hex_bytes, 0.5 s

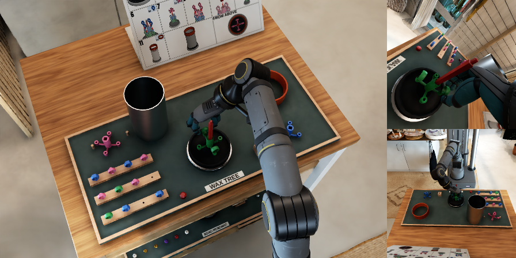R 24 879 476, 0 100 3, -98 1 -20, 22, tips 13 22 105, 20 57 106, 5 56 106. Base. Camera 968, 0 88 47, 100 1 0

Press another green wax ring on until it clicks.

8228C77376C37D2808BA58008008008007FC7F3800800800800800800
